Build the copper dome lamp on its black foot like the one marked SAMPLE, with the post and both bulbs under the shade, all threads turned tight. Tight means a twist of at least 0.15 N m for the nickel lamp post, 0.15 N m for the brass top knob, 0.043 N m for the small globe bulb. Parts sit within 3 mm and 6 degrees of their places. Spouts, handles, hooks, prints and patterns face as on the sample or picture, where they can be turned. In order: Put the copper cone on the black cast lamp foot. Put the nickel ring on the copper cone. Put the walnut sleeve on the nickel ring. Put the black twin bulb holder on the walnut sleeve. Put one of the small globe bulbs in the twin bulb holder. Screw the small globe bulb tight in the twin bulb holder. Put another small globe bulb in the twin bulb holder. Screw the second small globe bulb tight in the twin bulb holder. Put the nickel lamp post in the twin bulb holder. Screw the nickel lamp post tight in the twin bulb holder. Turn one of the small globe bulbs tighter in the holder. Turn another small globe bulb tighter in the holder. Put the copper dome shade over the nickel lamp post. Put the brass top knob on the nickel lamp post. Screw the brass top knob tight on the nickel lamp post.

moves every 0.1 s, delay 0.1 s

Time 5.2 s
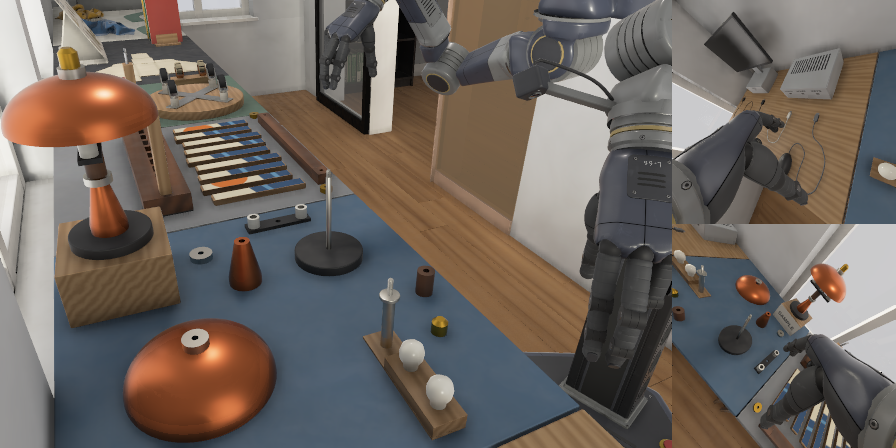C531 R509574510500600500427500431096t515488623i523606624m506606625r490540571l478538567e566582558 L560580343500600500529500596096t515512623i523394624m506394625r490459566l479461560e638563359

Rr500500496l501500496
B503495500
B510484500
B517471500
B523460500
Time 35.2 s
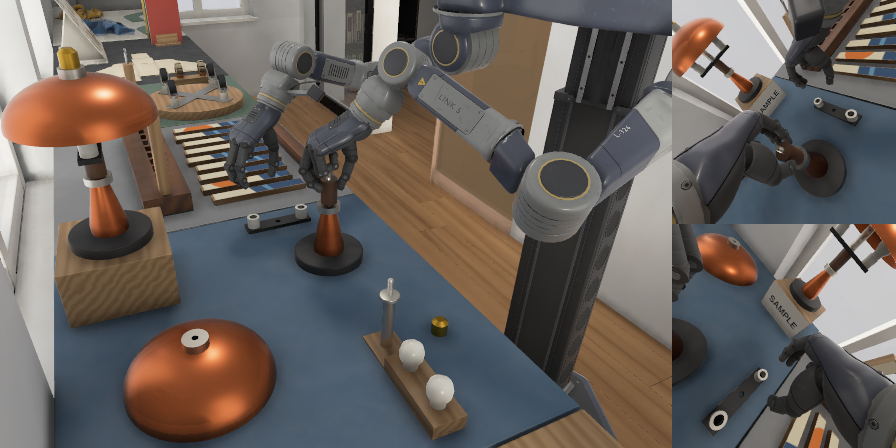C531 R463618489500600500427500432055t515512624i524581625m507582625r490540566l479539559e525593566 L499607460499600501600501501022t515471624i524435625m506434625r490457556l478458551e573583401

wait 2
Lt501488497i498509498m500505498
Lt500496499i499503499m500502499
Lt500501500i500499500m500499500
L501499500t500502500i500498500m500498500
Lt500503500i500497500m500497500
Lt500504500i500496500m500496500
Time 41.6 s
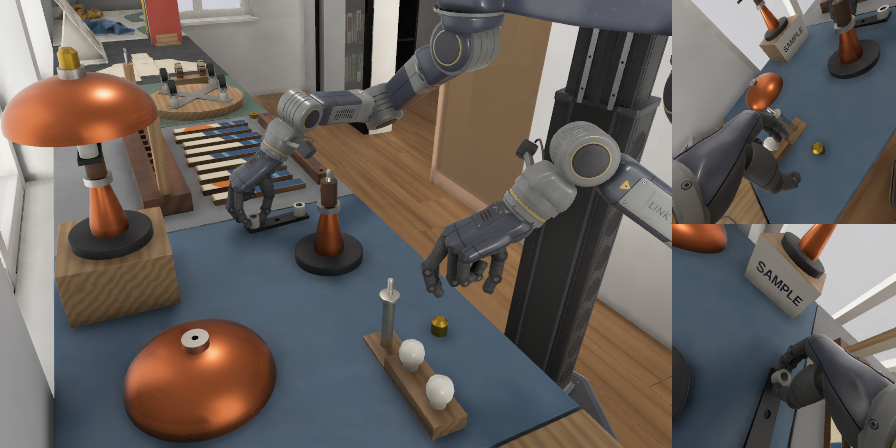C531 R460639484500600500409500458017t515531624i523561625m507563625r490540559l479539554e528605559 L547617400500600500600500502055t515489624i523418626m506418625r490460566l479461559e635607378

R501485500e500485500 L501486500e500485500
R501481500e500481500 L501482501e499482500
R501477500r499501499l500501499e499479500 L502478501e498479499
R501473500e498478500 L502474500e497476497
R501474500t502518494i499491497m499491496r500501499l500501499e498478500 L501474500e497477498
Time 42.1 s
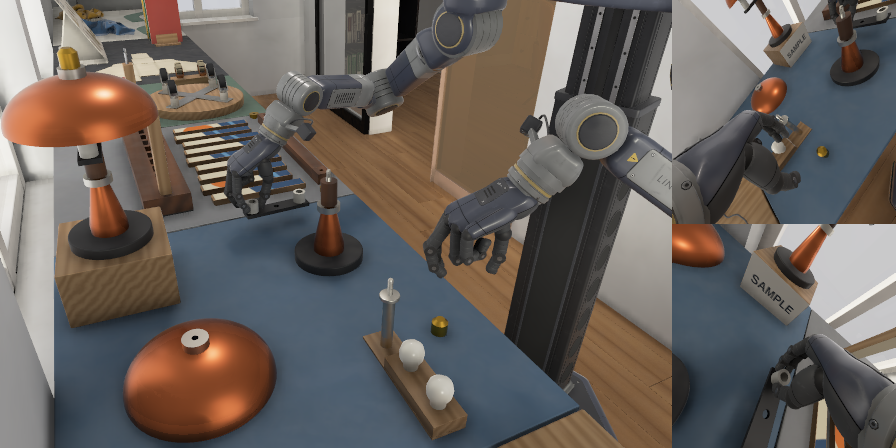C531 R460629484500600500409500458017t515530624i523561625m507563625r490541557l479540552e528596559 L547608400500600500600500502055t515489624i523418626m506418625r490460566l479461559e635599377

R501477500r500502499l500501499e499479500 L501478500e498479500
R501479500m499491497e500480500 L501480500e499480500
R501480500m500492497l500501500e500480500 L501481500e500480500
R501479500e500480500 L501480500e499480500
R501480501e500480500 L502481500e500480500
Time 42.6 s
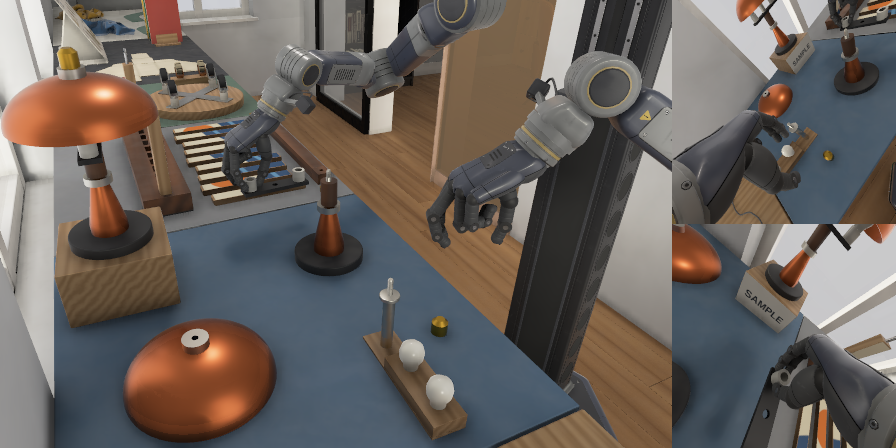C531 R460617484500600500409500458016t515531624i524561625m506562625r490543556l478542551e528585559 L547596400500600500600500501055t515489624i523418626m506418625r490460566l479461559e635587376

R502479500e500480500 L502480500e499480500
R502479500e499480500 L501479500500500500500e499480500
R501480500e500480500 L501480501e499480500
R501479500e499479500 L501480500e499480500
R501479500e499480500 L501480500e500480500
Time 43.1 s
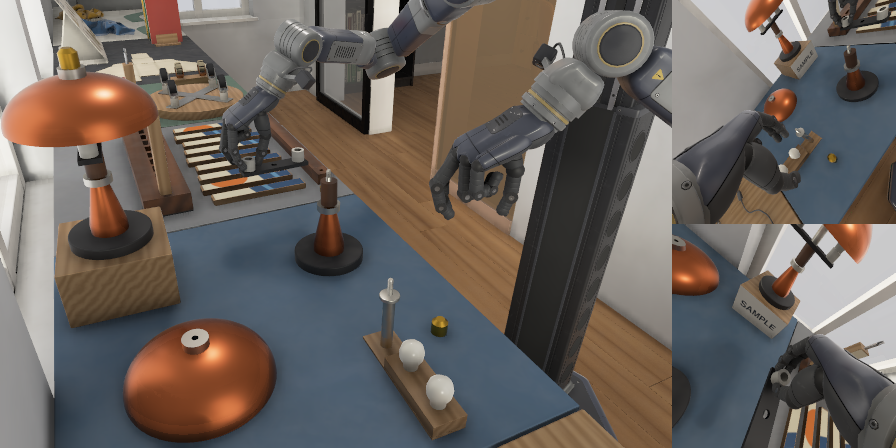C531 R460607484500600500409500458016t515531624i524561625m506562625r490543556l478542551e528574559 L547585400500600500600500501055t515489624i523418626m506418625r490460566l479461559e635576376

R501479500e499480499 L502479500e499480500
R501480500e500480499 L502480500e500480500
R501478500e499479500 L501479501e499479500
R501478501e500479500 L501479500e499479500
R502478500e500479500 L501479500e499479500
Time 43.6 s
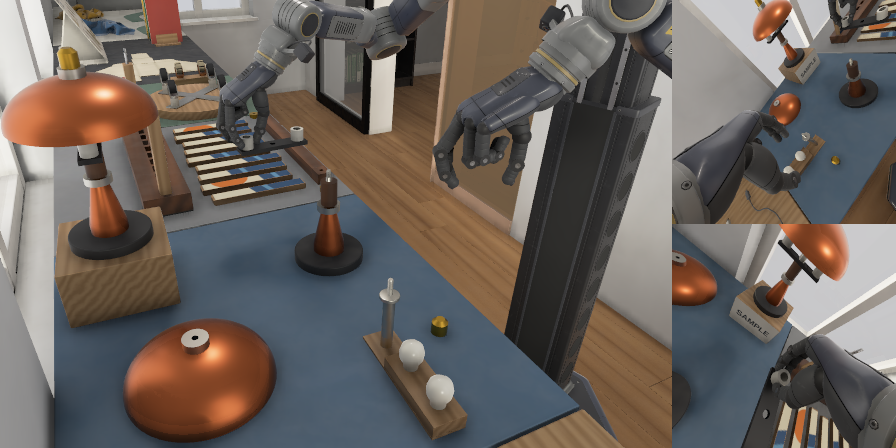C531 R460595484500600500409500458016t515531624i524561625m506562625r490543556l478542551e528563559 L547573400500600500600500501055t515489624i523418626m506418625r490460566l479461559e635565377

R502479500e500479500 L502479500e500479500
R501479500e499479500 L502479500e500479500
R501479500e499479500 L502479500e500480500
R501479500e500480499 L501480501e500480500
R501482500e501481499 L501483501e501481502
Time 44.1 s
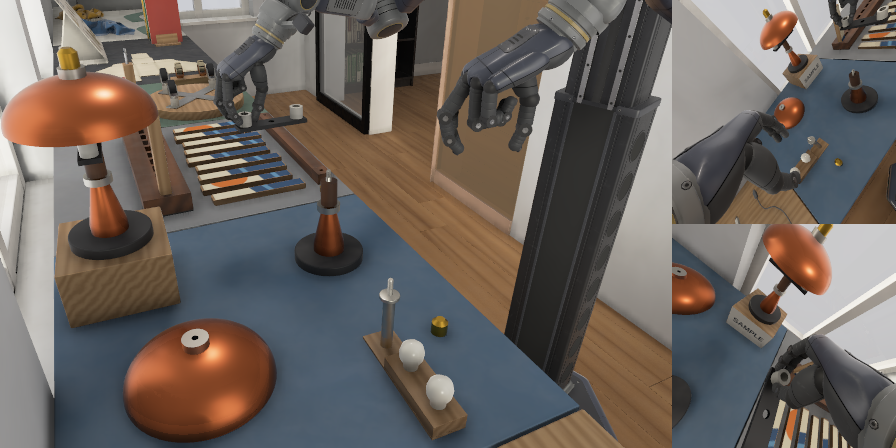C531 R460584484500600500409500458016t515531624i524561625m506562625r490543556l478542551e528551559 L547562400500600500600500502055t515489624i523418626m506418625r490460566l479461559e635553377

R501487501e502484499 L501488500e502485503
R502492501e501490500 L502493500e501491502
Re499496500 L502497500
hold
hold
hold
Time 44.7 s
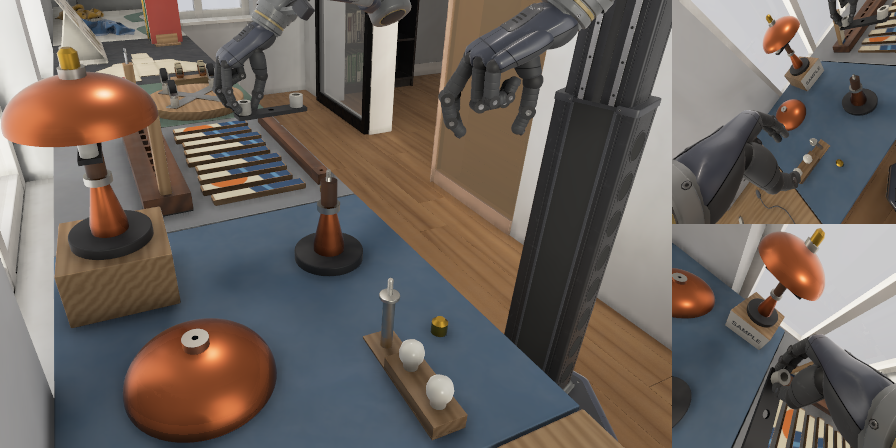C531 R460580484500600500409500458016t515531624i524561625m506562625r490543556l478542551e528545559 L547558400500600500600500502055t515489624i523418626m506418625r490460566l479461559e636547378

hold
R504495498 L501499498
R507492495500498500500 L499502494
R512492491500493500500 L497512487
R517494488500489500500 L495523482
R519496486500485500500 L494533478
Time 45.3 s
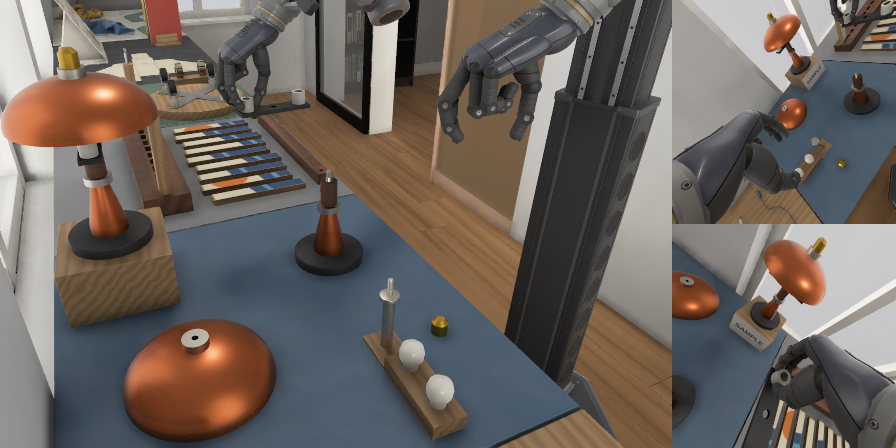C531 R462578483500600500411500455016t515531624i524561625m506562625r490543556l478542551e528544559 L546559398500600500600500501055t515489624i523418626m506418625r490460566l479461559e637548378

R520498486500483500500 L493540476
R519499486500482500500e498493505 L493544475e509510511
R519500486500481500500e496492505 L493545475
R519501486500481500500e495493503 L493546475
R520501486500481499500 L493546476
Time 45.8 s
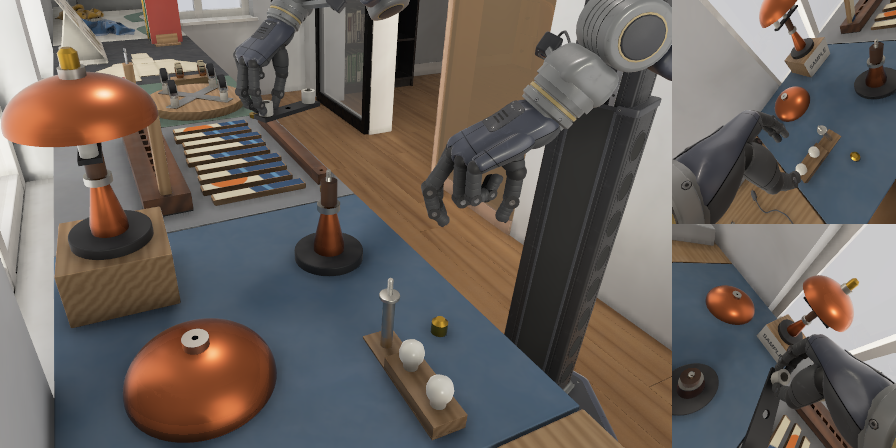C531 R472577474499600500431500428016t515531624i524561625m506562625r490543556l478542551e527542561 L541582384500600500600500501055t515489624i523418626m506418625r490460566l479461559e641554384

R519501486500481499500 L493546477
R519502486500481500500 L493546478
R519503486499481500500 L494544480
R519503486499481500500 L495540482
R519503486500481500500 L497534487e490500499
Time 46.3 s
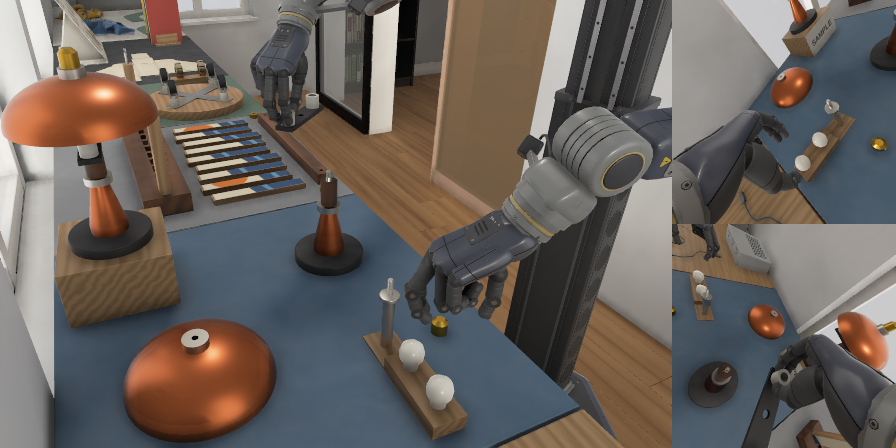C531 R482579466500600500461500408016t515531624i524561625m506562625r490543556l478542551e524539560 L537608372500600500600500501055t515489624i523418626m506418625r490460566l479461559e638557387

R520503486500481500500 L498527492
R519504487500481500500 L500518497
R519505487500481500500 L501510500
R519505486500481499500 L501504501
R519505486500481499500e485496487
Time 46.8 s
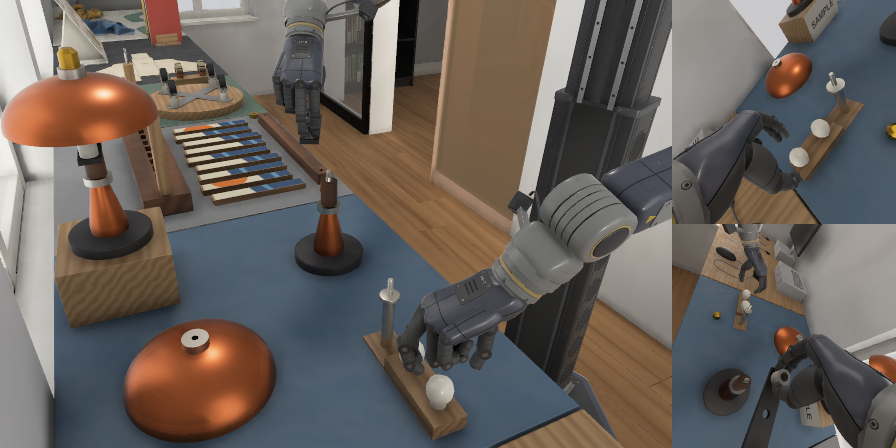C531 R491581459499600500492500400016t515531624i524561625m506562625r490543556l478542551e519538557 L536621367500600500600500502055t515489624i523418626m506418625r490460566l479461559e635557388

R518506486500481500500
R518507487500481500500 L501499500
R518508488500482500500
R515508490500484500500
R512508492500487500500
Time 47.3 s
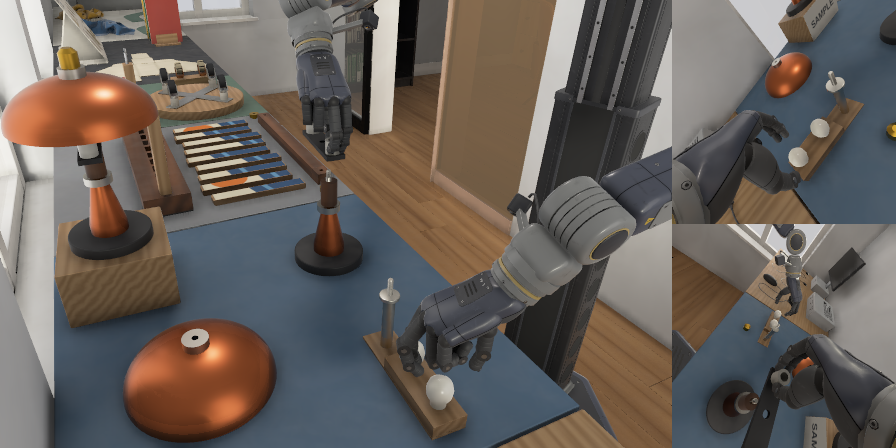C531 R502585451500600500531500405016t515531624i524561625m506562625r490543556l478542551e512538549 L535622367500600500600500502055t515489624i523418626m506418625r490460566l479461559e635557388

R508508495500489500500
R504506498500493501500
R502504500500496500500
R501502501500498500500
hold
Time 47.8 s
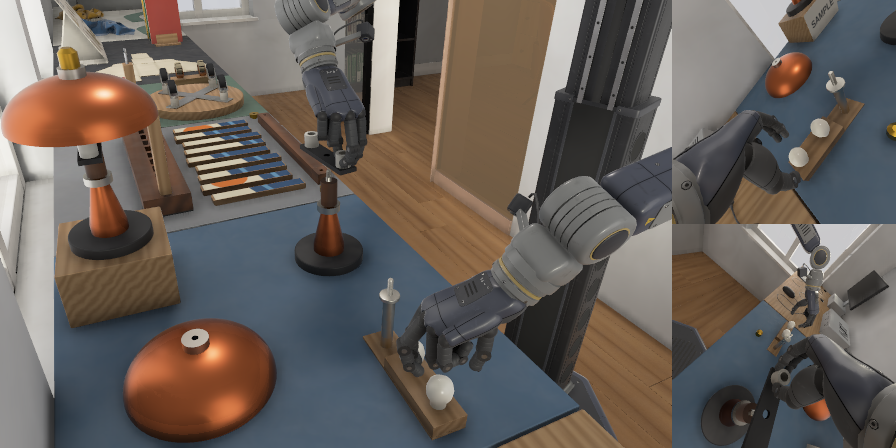C531 R505589449500600500548500412016t515531624i524561625m506562625r490543556l478542551e510539544 L536622367500600500600500502055t515489624i523418626m506418625r490460566l479461559e635557388

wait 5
L500500501
hold
hold
hold
R501500500 L501501500t500495500i500505500m500505500
R501502500500501501500 L501504500
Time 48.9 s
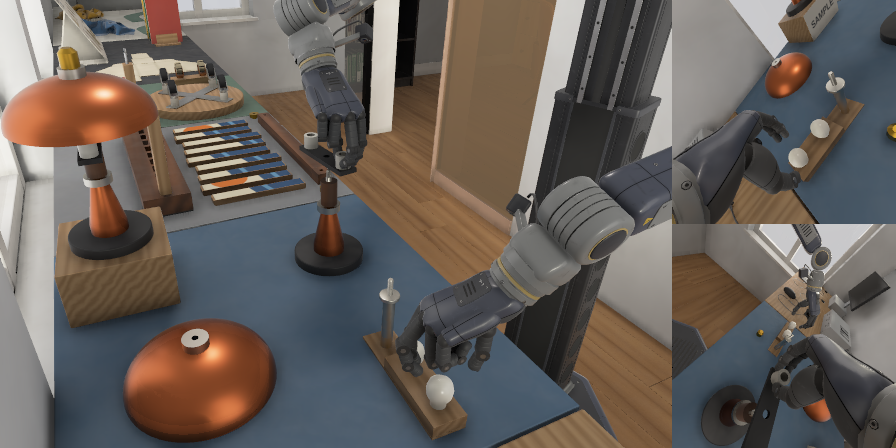C531 R505589449500600500548500412016t515531624i524561625m506562625r490543556l478542551e510539544 L535622368500600500600500502055t515489624i523418626m506418625r490460566l479461559e634557388

R501505500501503501500 L501509501t500499500i500501500m500500501
R502506501501504501500 L500514501t500494500i500502500m500502500r500500499
R502507501500504501500 L500516500t500498500i500501500m500501500r499500500
R501507501500503500500e501502501 L500515500t500496500i500503500m500503499r500500499
R501507501500502500500e500501500 L501511500i500503500m500503500r500500501
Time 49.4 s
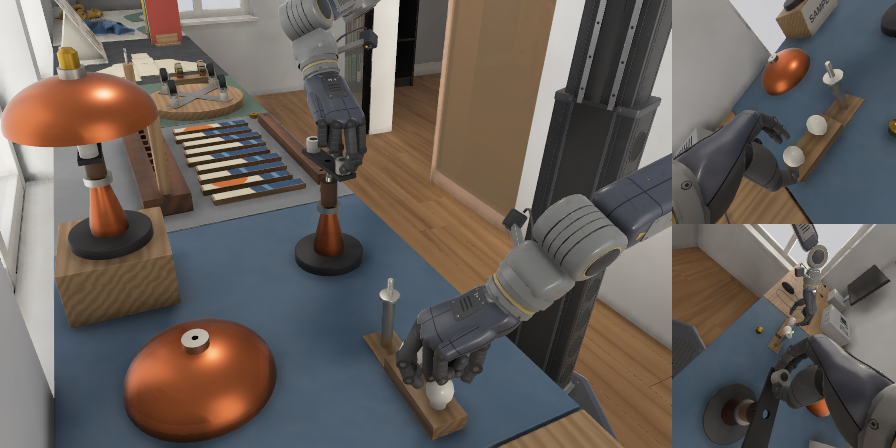C531 R505592449499600501544501410016t515531624i524561625m506562625r490543556l478542551e511541545 L535628367500600500600500501044t515482624i523423626m506422625r490460566l479461559e632558389

R501507501 L501506501t500496500i500505500m500505500
R501507500 L501502501i500505500
R501507500 Lt500496500i500506500m500505500
R502507500 L501499500t500497500i500506500m500505500
R501507501 Lt500497500i500506500m500505500
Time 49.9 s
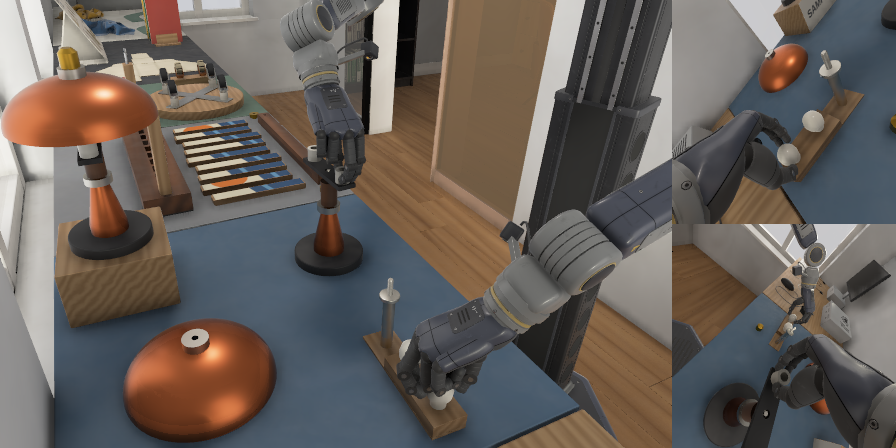C531 R505597449499600501542501409016t515531624i524561625m506562625r490543556l478542551e512542545 L535631367500600500600500502034t515478624i523430626m506428625r490460566l479461559e631559390

R501505501 Lt500501500i500501500m500505500
R501503500 Lt500498500i500502500m500501500
R501501500 Lt501490498i500505498m500503498r500500498l500500499
Lt501483497i499508498m500505498r500500497l501500497
Lt501486497i499507498r500500497
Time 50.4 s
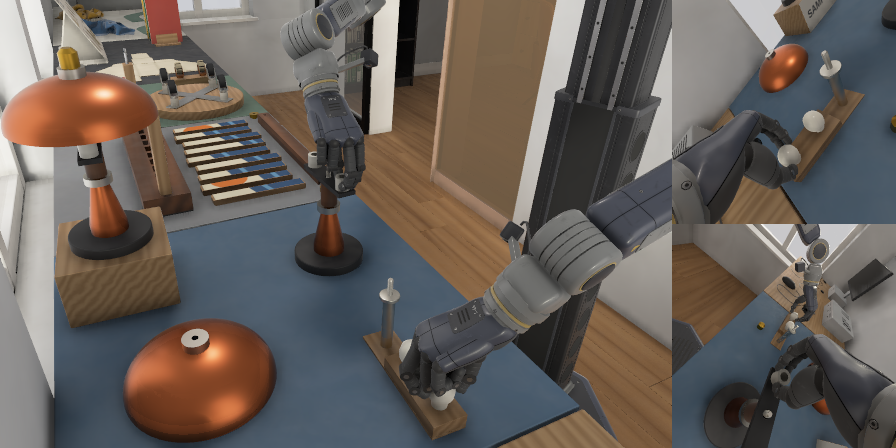C531 R505600449499600501542501409016t515531624i524561625m506562625r490543556l478542551e513543545 L535631367500600500600500502029t515477624i524434626m506432625r490460566l478461559e631559390

Li499508498m500506498r500500497l501499497
Rt502514496i498493498m500493497 Lt501487497r500500497
Rt501505499i499497499m500498499 L501497501r500500497l500499498
Rt500499500i500501500m500501500 L501493501t501488497r500500497l500500498
Rt500498500i501502500m500502500 L501485500
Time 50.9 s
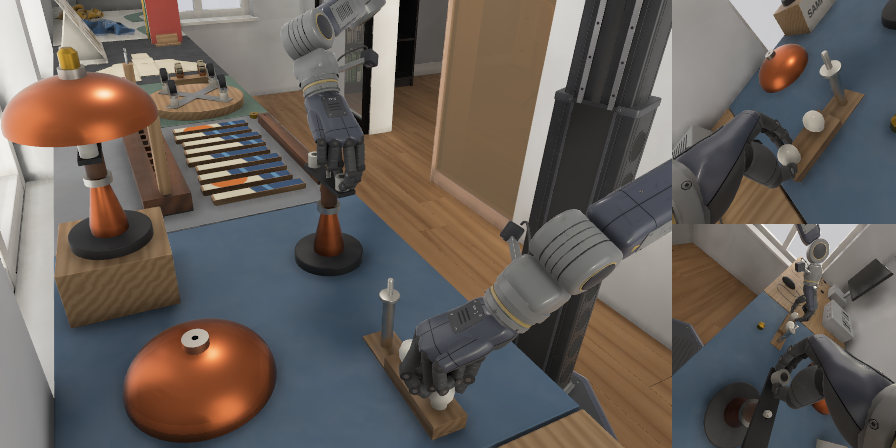C531 R505599449499600501542501409017t515530624i524561625m507563625r490543556l478542551e513543545 L535631367500600500600500502027t515476624i524434625m507432625r490460561l479460555e632559390

Rt500497500i500503500m500503500 L500476501500498500500i499507498r500499497l500499498
R501496501t500496500i500504500m500504500 L495466505500494500500e504496494
R501493501i500505500r500498502l500499502 L489459509500489500500e500496495
R500488501t500490500i500512500m500511500r500499504l500499503 L480458515500485500500t502486497m499506498r500499499l500499499e490497497
R498485502t500487500i500515500m500514500r500497504l501498506 L472460522500483500500t502485497i498508498
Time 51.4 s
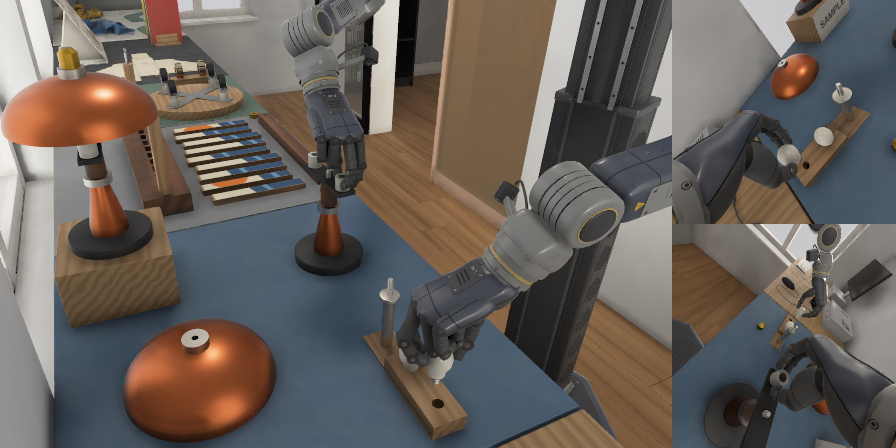C531 R505598449499600501542501409027t515525624i524566625m506568625r490543556l478541551e513542545 L532616369500600500599500510028t515476624i524434625m507433625r490459558l478459552e634557388

R488485505r500499505l501499504 L468465527500482500500r500499499l500499499
R476488509r500500504l500500503 L467469530500482500500r499499499
R464493513r500500504l500500502e493490500 L467472534500482500500
R456498516t500499500r500500502e491490498 L468473537500482500500
R452502518r500500502e491492495 L471476540500482501500
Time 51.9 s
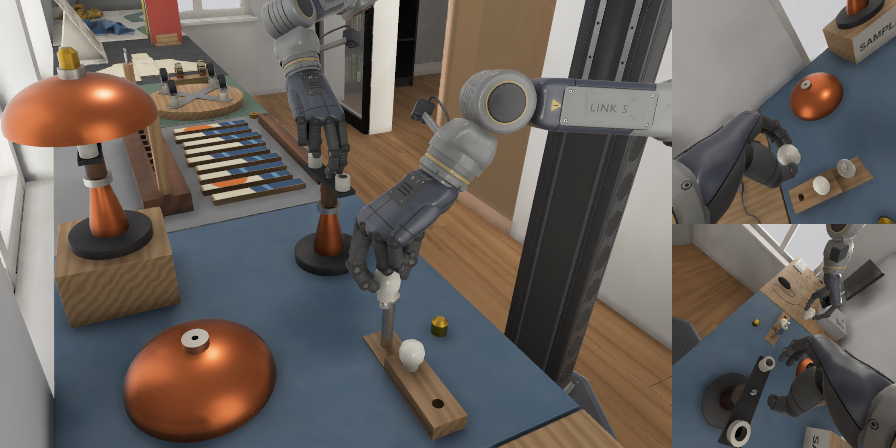C531 R497592451499600501542501409054t515513624i524581625m507581625r490541563l478540557e510538546 L517600382500600500592500539027t515476624i523434625m506433625r490458556l478458551e617555389

R452505518500500499500r500500502l501500501e490494491 L475478543500482501500
R455507517e490495488 L480479546500482500500
R459509515e490496486 L485481549500482500500
R468510512l500499501e491497486 L490484551500482500500
R477511509e493498487 L496486552501482500500
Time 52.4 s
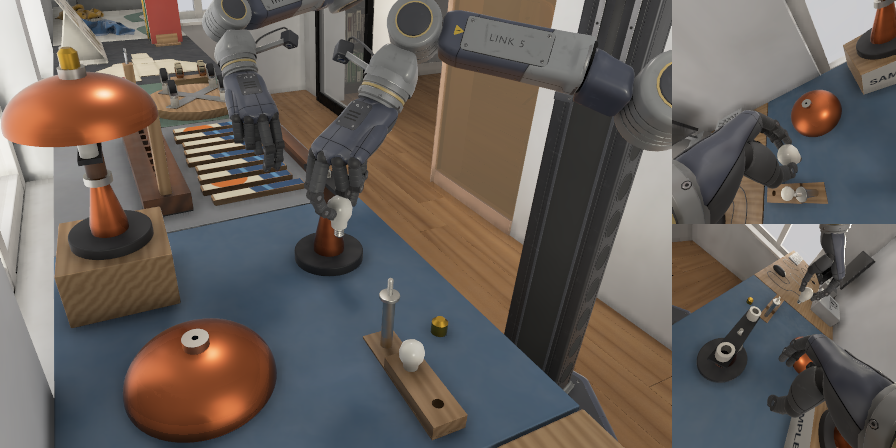C531 R469595462500600500542500409055t515512624i524581625m507581625r490540566l479540559e505535541 L502586407500600500572500570027t515476624i523434625m506433625r490458556l478458551e594549397

R487510506e496500490 L501487553501482501500
R495508502e498501493 L505489553500482501500
R500504500 L508492550500484500500t500486496r500499499
L510495545500485500500
L510499537500487500500
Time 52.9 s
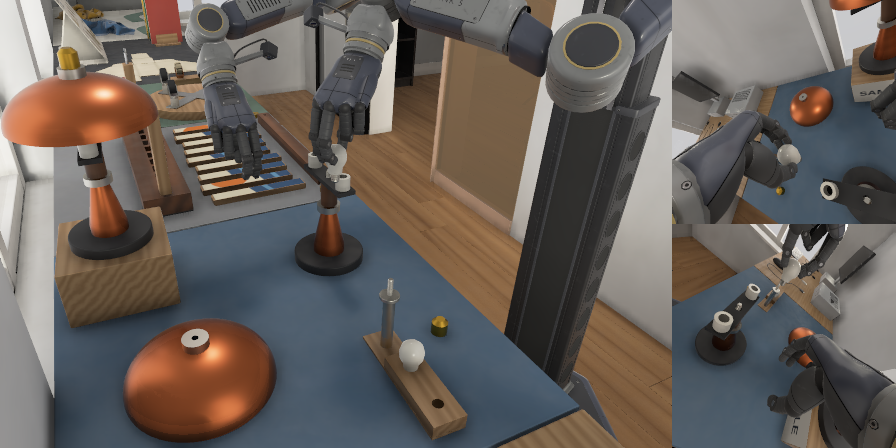C531 R461600464500600500542500409055t515512624i524581625m507581625r490540566l479539560e503535537 L502580436500600500545500589027t515476624i523434625m506433625r490458556l478458551e578544416

L508502528500491500500
L505504516500494500500
L503505506501496500500
L502503501
hold
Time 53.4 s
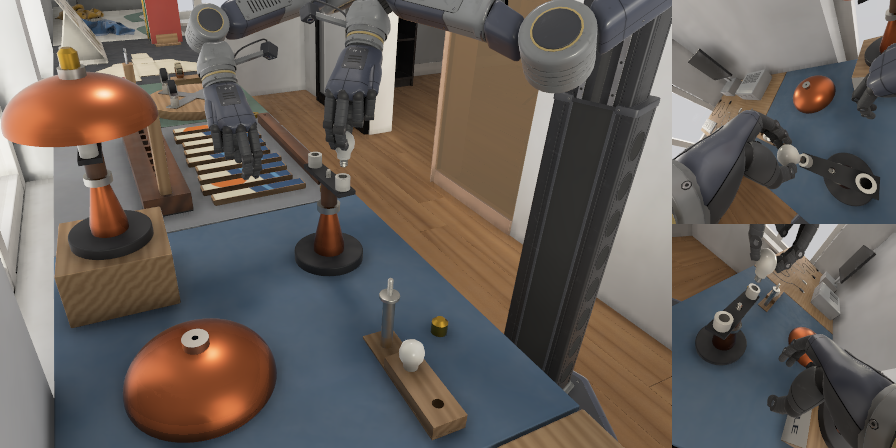C531 R461600464500600501542501409055t515512624i524581625m507581625r490540566l479539560e503535537 L504582449500600500530500596027t514476624i523434625m506433625r490457556l478458551e574542427

L502500500
hold
hold
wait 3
L502499499
hold
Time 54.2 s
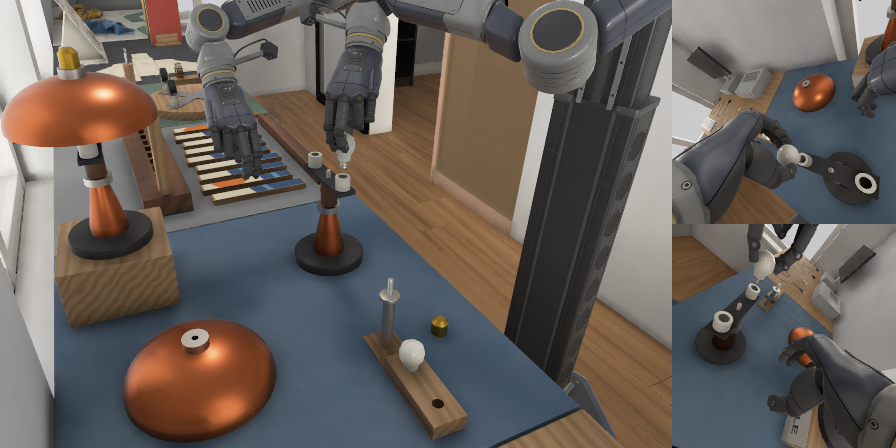C531 R461600464500600501542501409055t515512624i524581625m507581625r490540566l479539560e503535537 L505582449500600500529500596027t514476624i523434625m506433625r490457556l478458551e575542427

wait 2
L502500499
L502501499
L501504499
L501506499500500501500t502486497
L501506499
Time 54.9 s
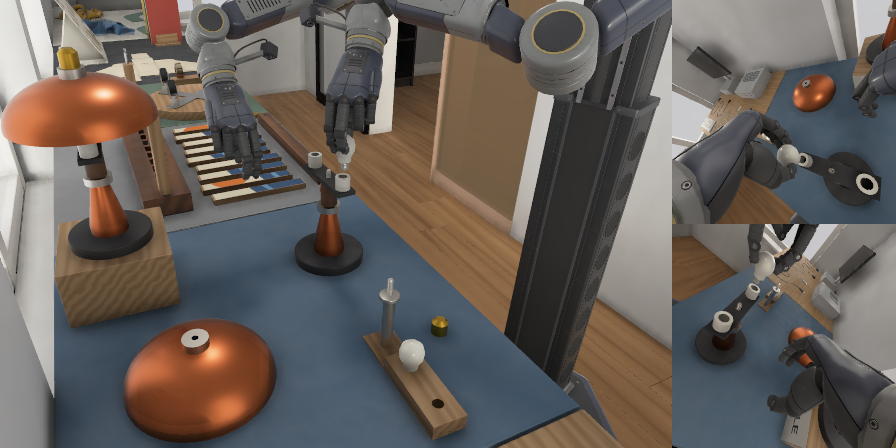C531 R461600464500600501542501409055t515512624i524581625m507581625r490540566l479539560e503535537 L505583448500600500529500596027t514476624i523434625m506433625r490457556l478458551e575543427

L501506499
L501506499
L502505500
L502504500
hold
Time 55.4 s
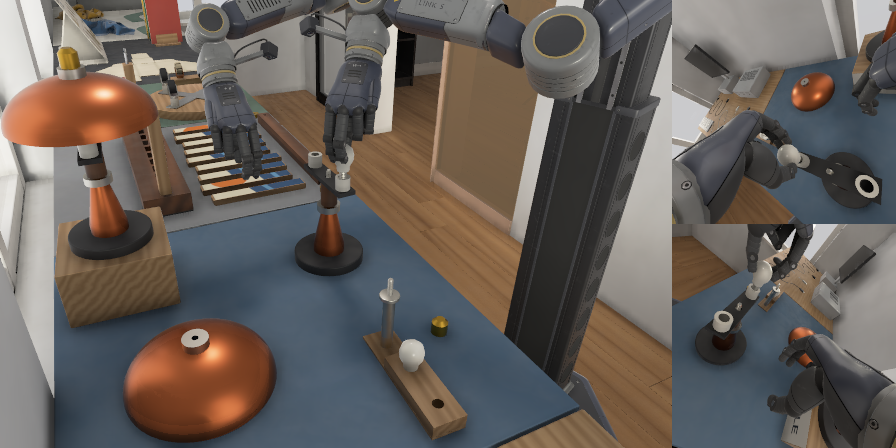C531 R461600464500600501542501409055t515512624i524581625m507581625r490540566l479539560e503535537 L504587448499600500530500596027t515476624i523434625m506433625r490457556l478458551e576544427

L501500500
L501500500
Le498497498
hold
hold
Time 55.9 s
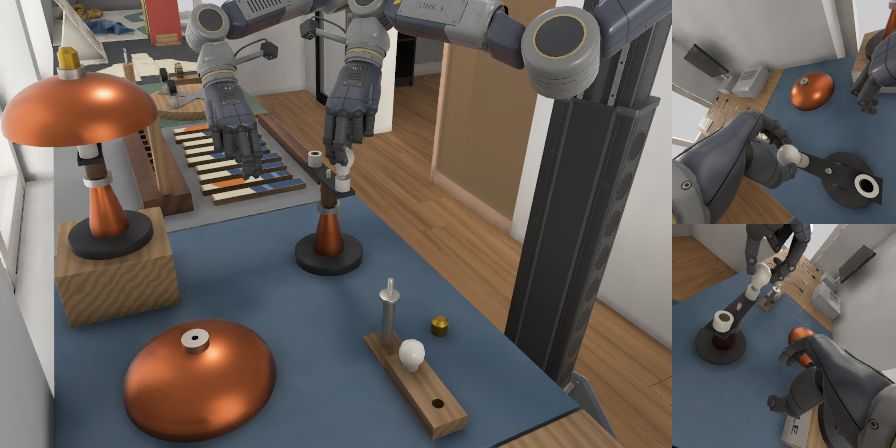C531 R461600464500600501542501409055t515512624i524581625m507581625r490540566l479539560e503535537 L504588448499600500530500596027t515476624i523434625m506433625r490457556l478458551e576544427

hold
L502499500500501500500
L502499500500512500500
L502500500500526500500
R502499500 L502500500500537500500
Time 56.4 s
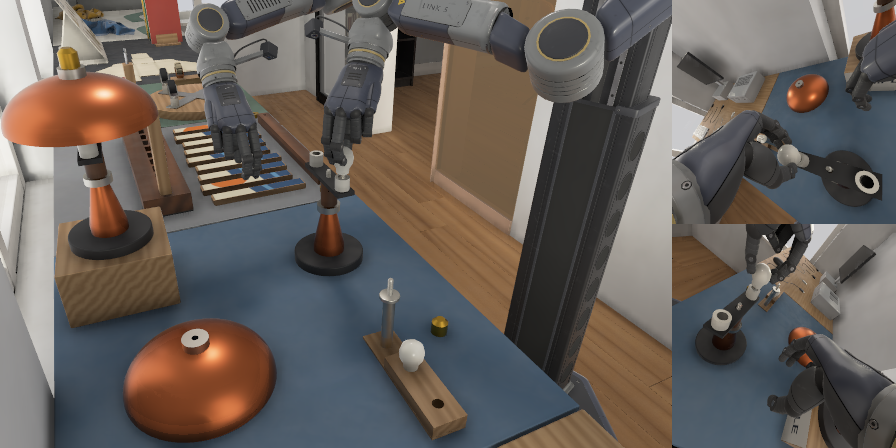C531 R461600464500600501542501409055t515512624i524581625m507581625r490540566l479539560e503535537 L504588448499600500541500591027t515476624i523434625m506433625r490457556l478458551e576544425

L502500501501544500500e522511464
L502500501501547500500
L502500501500548500500
L502500501500548500500e520502468
L503500501500548500500
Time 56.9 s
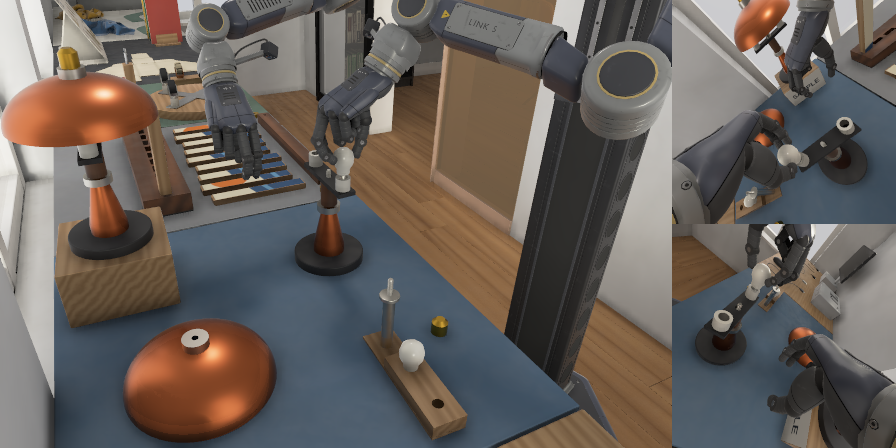C531 R462600464500600501542501409055t515512624i524581625m507581625r490540566l479539560e503535537 L504588449501600501596499530027t515476624i523434625m506433625r490457556l478458551e588550407

L503500501500548500500
L502500501500548500500
L502500500500546500500
L502500499501544500500
L502500499501545499500
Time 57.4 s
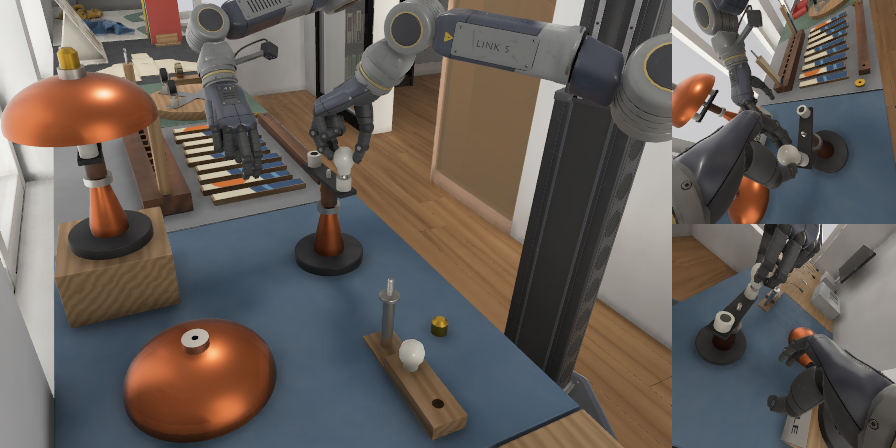C531 R461600464500600501542501409055t515512624i524581625m507581625r490540566l479539560e503535537 L505588449501600500584499445027t515476624i523434625m506433625r490457556l478458551e592546395

L502500500500546499500t501487497i499507498m500504499
L502500501500542500500t500494499i500503499m500502500
L502499501500535500500t500501500i500499500m500499500
L503499500500524500500t500501500i500498500m500498500
L503500500500513500500t500502500i500497500m500497500
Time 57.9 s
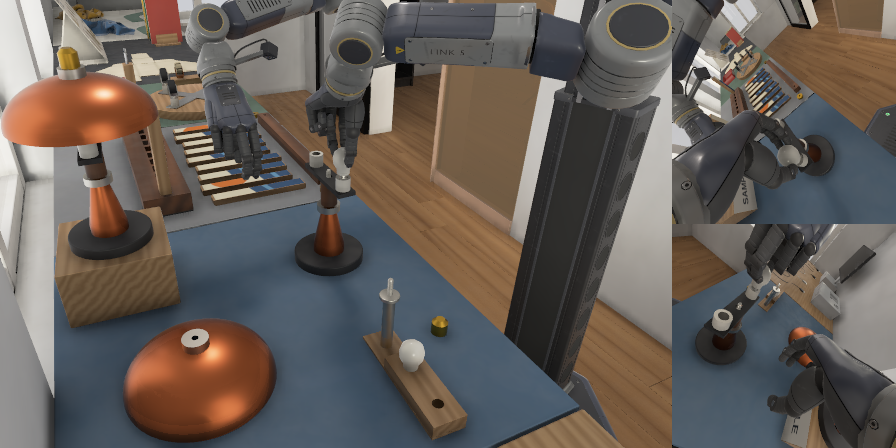C531 R461600464500600501542501409055t515512624i524581625m507581625r490540566l479539560e503535537 L505588449502600500525499403030t515478624i524434625m506433625r490457556l478458551e582537399

L502500500500504500500t500503500i500496500m500496500
L502499500500498500500t500505500i500493500m500495500r500501502l500501501e499497499
L502499500500488500500t500502500r500502506l501502505e508502492
L501499500500477501500m500497501r500501505l501503505
L502500499500466501500r500501503l500501504
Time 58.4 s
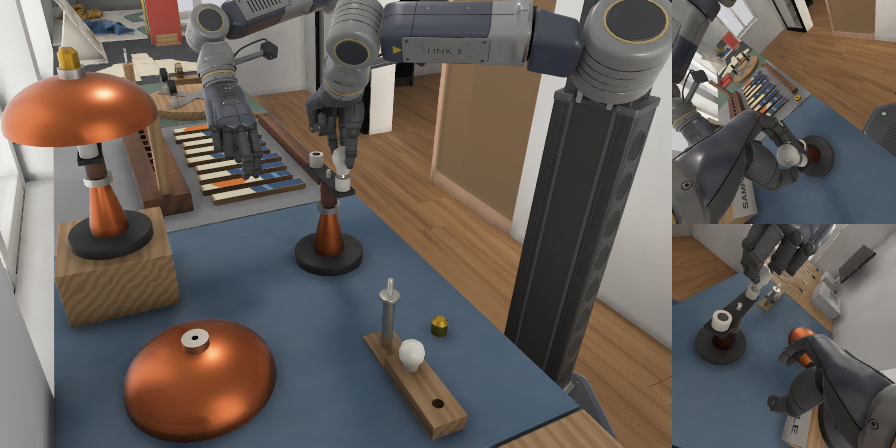C531 R461600464500600501542501409055t515512624i524581625m507581625r490540566l479539560e503535537 L505588449502600500526499403040t515482624i524426625m506427625r490458558l478459553e581536399

L502499499499459500500r500502503l500500503
L501499500500456500500r500502503
L501499501500455501500r500501503
L501499501500455501500l501500501
L501499501500455501500e501511511
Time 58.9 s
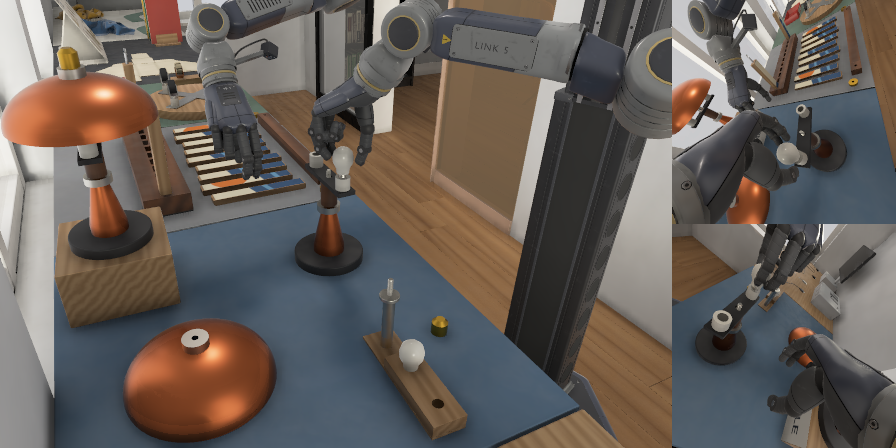C531 R462600464500600501542501409055t515512624i524581625m507581625r490540566l479539560e503535537 L505588449501600500589499454041t515481624i524425625m506425626r490461564l478460558e592544394

L501499500499454500500r500499501
L501499500499453500500r500499501l500501501
L501499499499452500500
L502500499499452500500e477497532
L502500499499452500500
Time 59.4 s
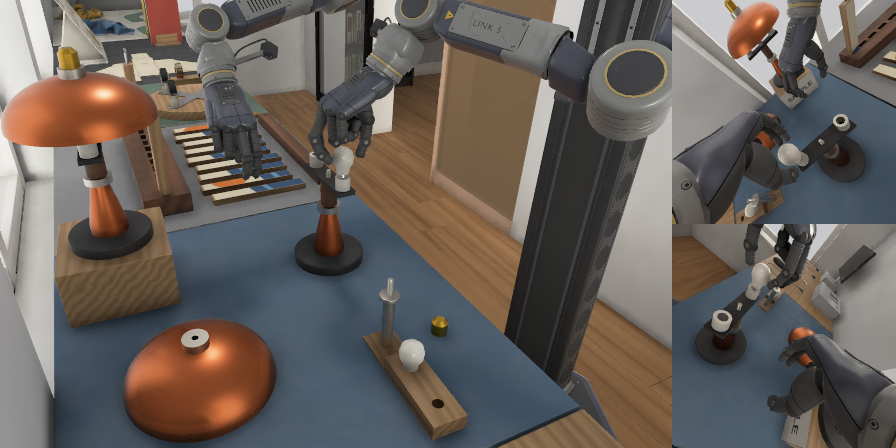C531 R461600464500600501542501409055t515512624i524581625m507581625r490540566l479539560e503535537 L505588449500600501593499538041t515481624i524425625m506425626r490460566l478461559e589550404

L501499499499451500500
L502499500499454499500t500495500i500505500m500505500
L503499501499461499500
L503499501499470500500t500495500i500505500m500505500
L502499500500483500500t500496500i500505500m500505500
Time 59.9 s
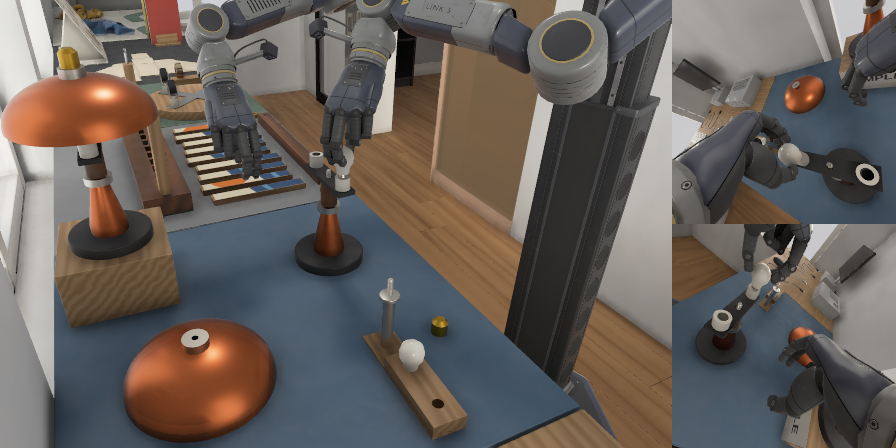C531 R461600464500600501542501409055t515512624i524581625m507581625r490540566l479539560e503535537 L505588449500600500536500593032t515477624i524430625m506430626r490460566l478461559e577545424

L502499499500493500500t500496500i500505500m500505500e494493505
L502500499500497500500t500501500i500502500m501500500
Lt500494499m500502499
L501499501500501500500t501488497i499503499m500505498r500500497l501499498
L501499501500508500500t502484496i499506498m500507497
